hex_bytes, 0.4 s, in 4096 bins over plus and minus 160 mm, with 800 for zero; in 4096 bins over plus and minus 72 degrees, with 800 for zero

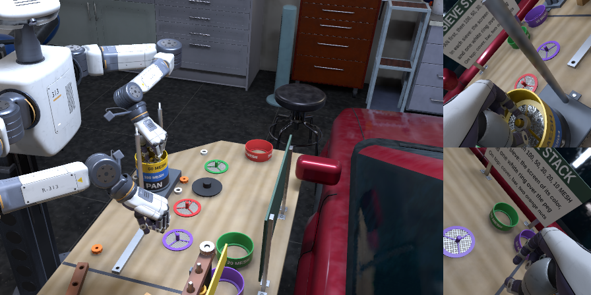R -151 764 831, 0 100 0, 100 0 7, 11, tips 15 28 125, 15 66 125, 6 43 74, -10 40 66, -21 39 60. L -208 796 1193, -1 100 0, -81 0 59, 11, tips 16 -28 124, 15 -64 125, 6 -45 63, -10 -43 56, -22 -42 51. Base. Camera 917, 1 53 85, 100 -3 0

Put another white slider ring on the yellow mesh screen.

800800800800800800E288008008008008008008008008008008008008008008008028017DC800800800D718108C88327E674282C800800800800800800800800800800800800
